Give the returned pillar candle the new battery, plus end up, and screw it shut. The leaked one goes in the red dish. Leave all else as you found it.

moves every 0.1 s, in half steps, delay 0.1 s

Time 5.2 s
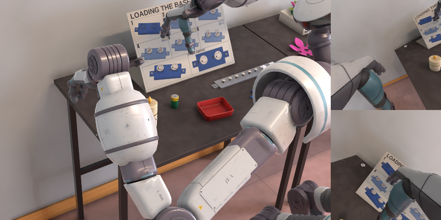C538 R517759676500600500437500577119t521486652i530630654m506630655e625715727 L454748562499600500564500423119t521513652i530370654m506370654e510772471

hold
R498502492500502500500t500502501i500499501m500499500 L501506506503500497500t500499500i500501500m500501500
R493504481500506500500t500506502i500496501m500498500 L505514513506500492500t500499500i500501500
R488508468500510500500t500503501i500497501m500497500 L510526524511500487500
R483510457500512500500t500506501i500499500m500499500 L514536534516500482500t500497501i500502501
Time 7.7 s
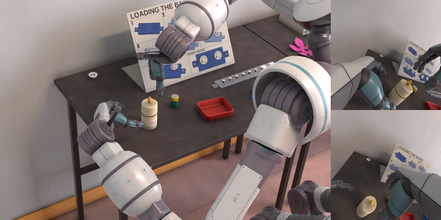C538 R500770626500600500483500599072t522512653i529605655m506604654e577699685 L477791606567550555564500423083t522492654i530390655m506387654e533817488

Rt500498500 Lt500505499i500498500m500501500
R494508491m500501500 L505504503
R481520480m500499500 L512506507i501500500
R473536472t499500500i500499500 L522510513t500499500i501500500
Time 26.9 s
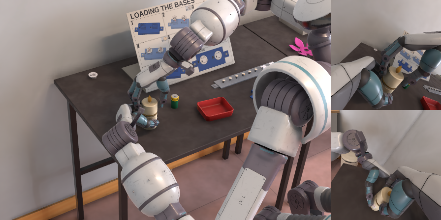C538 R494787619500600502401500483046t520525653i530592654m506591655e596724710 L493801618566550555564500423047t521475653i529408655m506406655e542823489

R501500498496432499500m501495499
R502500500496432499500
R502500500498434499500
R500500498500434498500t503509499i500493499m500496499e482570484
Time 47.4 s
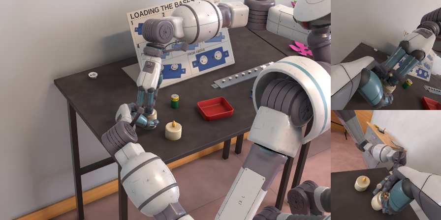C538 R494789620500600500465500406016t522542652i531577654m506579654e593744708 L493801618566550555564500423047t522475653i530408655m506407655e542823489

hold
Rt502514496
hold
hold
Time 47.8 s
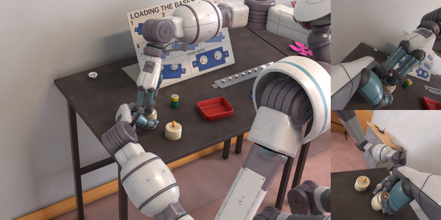C538 R494789620500600500465500406017t521541652i530577654m506578654e593744708 L493801618566550555564500423047t522475653i530408655m506406655e542823489

hold
R500476500
R500448500
R506426501t502515495i500489496e499458502
R517424504e506458509
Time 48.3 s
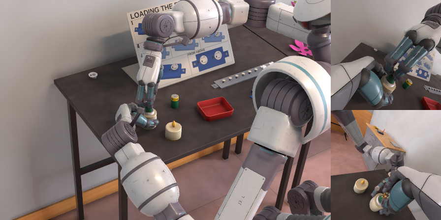C538 R494782620500600500465500406017t521541652i530577654m506578654e592742708 L493801618566550555564500423047t522475653i530408655m506406655e542823489

R547444515t502518494i500487496m501494498e532470529
R578478524t502520493i499486495e556490546
R593504529t503521493i499485495m500493497e572506552
R600522529t503523492i499484494m500492497e581518553
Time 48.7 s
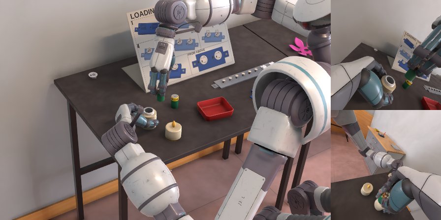C538 R506772624499600500465500406016t521541652i530577654m506578654e599735714 L493801618566550555564500423047t522475653i530408655m506406655e542823489

R600532529e584522552
R600532529e587522547
R602532529e590522542
R602530529e594520539
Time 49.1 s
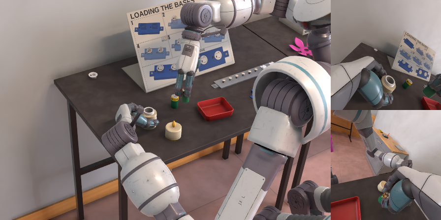C538 R528778630499600500465500406016t521542652i530577654m506578654e618739725 L493801618566550555564500423047t522475653i530408655m506406655e542823489

R598530530e593520535
R591528527e587520526
R571524520e571512520
R548516513
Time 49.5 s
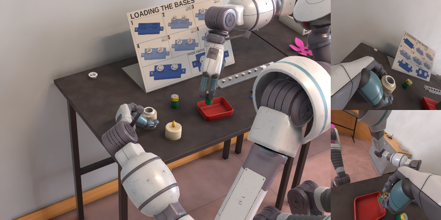C538 R548785636499600500465500406016t521542652i530577654m506578654e638744732 L493801618566550555564500423047t522475653i530408655m506406655e542823489

R524508506
hold
hold
R500502498500500498500
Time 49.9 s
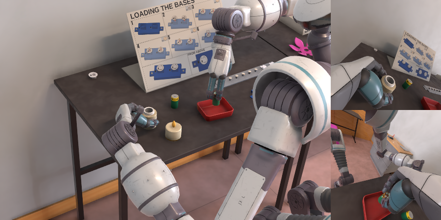C538 R553786637500600500465500406016t521542652i530577654m506578654e645745734 L493801618566550555564500423047t522475653i530408655m506406655e542823489

R500504500
R503518505
R507532513
R510538514
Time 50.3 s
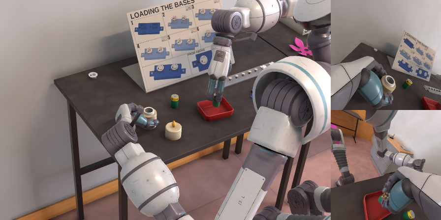C538 R553789638500600500465500406016t521542652i530577654m506578654e645746734 L493801618566550555564500423047t522475653i530408655m506406655e542823489

R509536512
R506530507
R502522501t502517495i499488497m501494498
R500512500t501506498i500496499m500498499
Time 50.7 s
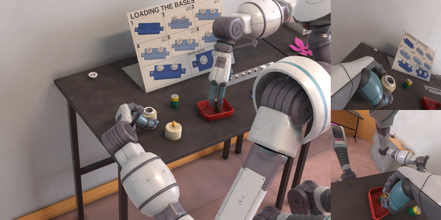C538 R555796640500600500465500406016t521541652i530577654m506578654e649751734 L493801618566550555564500423047t522475653i530408655m506406655e542823489

Rt500499500i500501500m500501500
hold
Ri500501500m500501500
Rt500499500i500501500m500501500
Rt500497500i500503500m500503500
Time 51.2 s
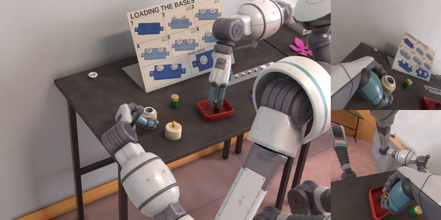C538 R555797640500600500465500406019t521539652i530578654m506580654e649751734 L493801618566550555564500423047t522475653i530408655m506406655e542823489

R500502500t500491500i500508500m500508500
Rt500487500i500511500m500510500
hold
Rt500494501
